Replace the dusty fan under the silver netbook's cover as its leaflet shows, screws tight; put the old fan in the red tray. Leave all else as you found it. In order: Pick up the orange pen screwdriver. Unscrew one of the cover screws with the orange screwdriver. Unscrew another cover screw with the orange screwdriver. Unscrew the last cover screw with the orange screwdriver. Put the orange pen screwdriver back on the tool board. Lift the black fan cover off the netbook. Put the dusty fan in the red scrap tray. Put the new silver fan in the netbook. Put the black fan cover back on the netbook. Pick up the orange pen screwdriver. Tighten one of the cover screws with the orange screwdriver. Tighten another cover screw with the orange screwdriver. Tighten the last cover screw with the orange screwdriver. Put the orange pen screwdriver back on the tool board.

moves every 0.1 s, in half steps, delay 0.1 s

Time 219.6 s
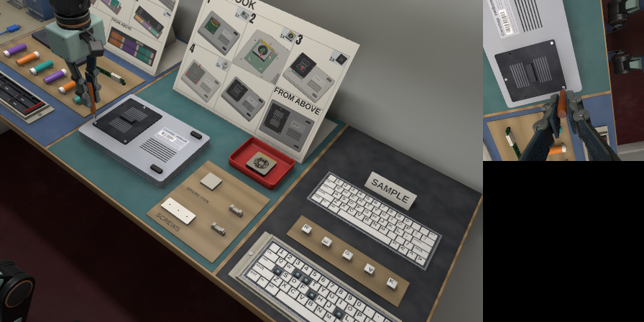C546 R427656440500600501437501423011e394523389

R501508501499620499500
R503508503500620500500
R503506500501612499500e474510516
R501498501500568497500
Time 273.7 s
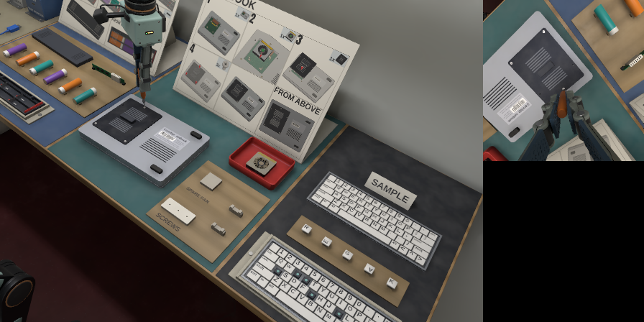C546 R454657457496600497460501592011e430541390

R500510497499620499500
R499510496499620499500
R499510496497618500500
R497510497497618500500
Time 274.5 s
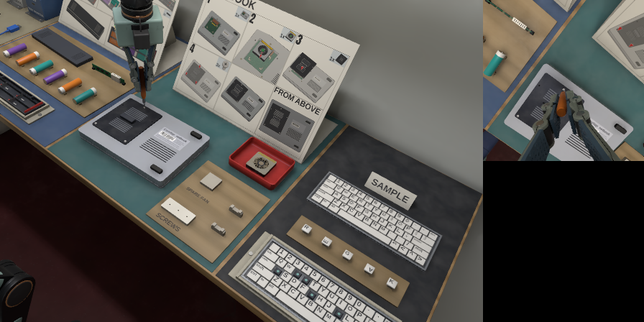C546 R454657457498600506598501520011e415535395

R496510498497618500500
R494510500499620501500
R496510501499620501500
R496510501499618501500
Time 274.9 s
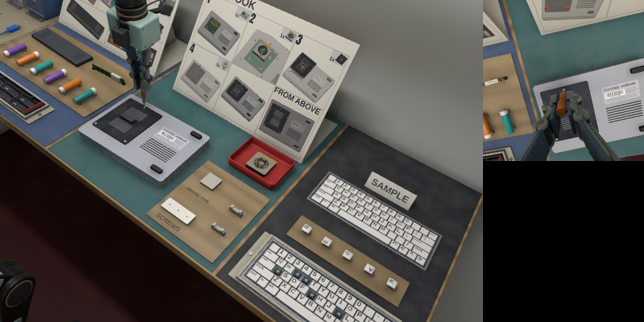C546 R454657457503600505583501444011e406535400

R496510501500618500500
R496510504500618500500
R496510504500620500500
R498510504500620500500
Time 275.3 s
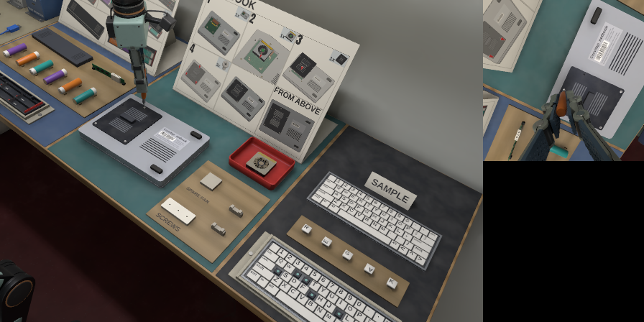C546 R454657457506600501498501400011e397538406

R500510500500620500500e467536536
R500510503500620500500
R500510503499620499500
R501510501499620499500
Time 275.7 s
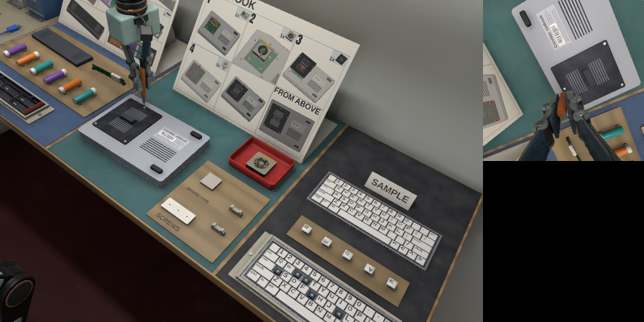C546 R454657457504600497428501431011e390544413

R503510500499620499500
R503508500499610499500
R500498500500568500500
R499490499500518500500
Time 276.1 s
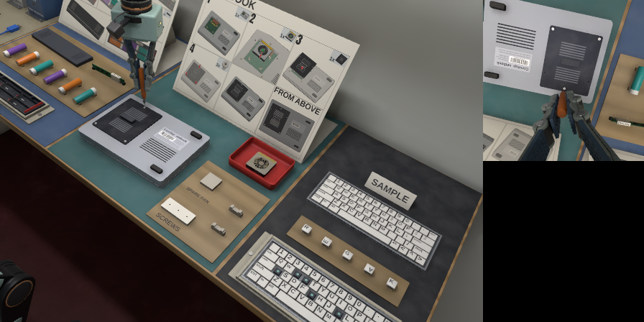C546 R454657458500600494402501522011e388551418

R499488499500456500500
R497494500500406500500
R499498501500386500500e508474482
R497500500501384501500
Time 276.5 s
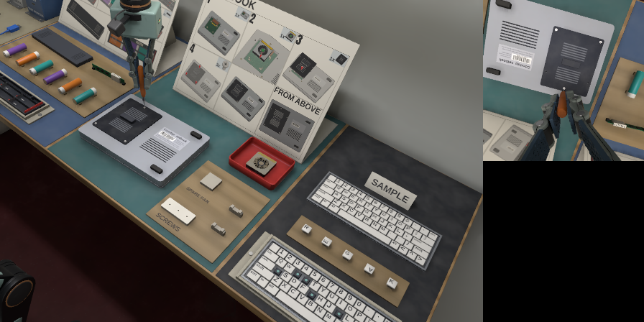C546 R454655458502600494400501496011e388548416

R499500499501384501500
R500500497501382501500
R499500499500382500500
R499500499500382500500
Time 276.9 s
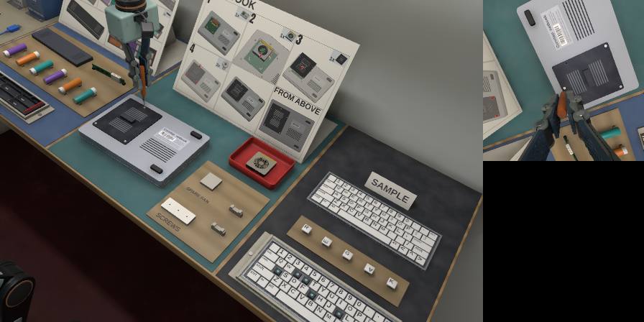C546 R454655457505600498440501420011e392541410

R499500499500382503500
R500500497500382503500
R503500497501382501500
R500500497501382501500e536486475
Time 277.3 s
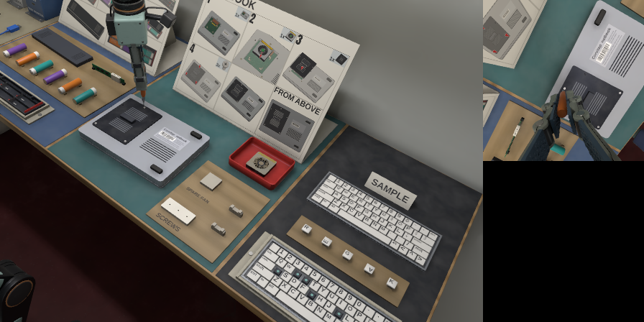C546 R454655457505600502525501403011e399536403

R501500499500384503500
R501500499501384501500
R503500500501382501500
R501498499501382501500
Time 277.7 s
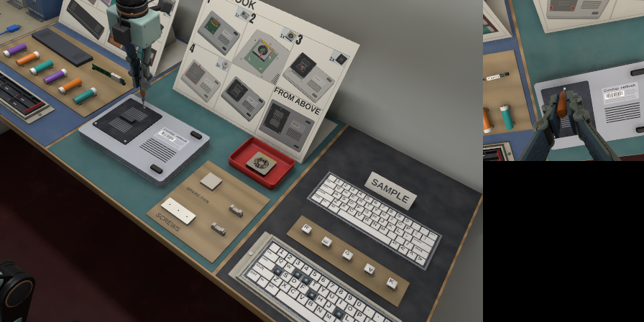C546 R454656457501600505591501459011e408534398

R503500500500384500500
R503500500501384501500
R501502501501382501500
R501502501501382501500
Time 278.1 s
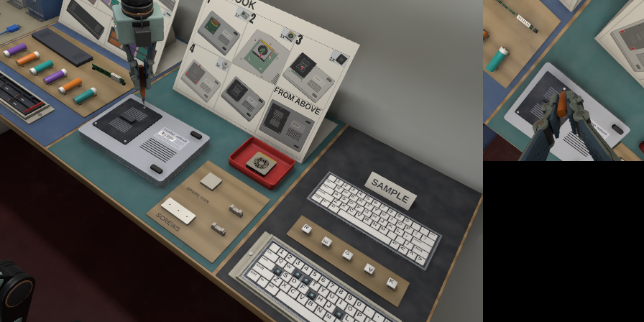C546 R454655457496600504589502545011e418535394

R500500503500384500500
R500498503500382500500
R501500501501382501500e523514495
R501502501501382501500
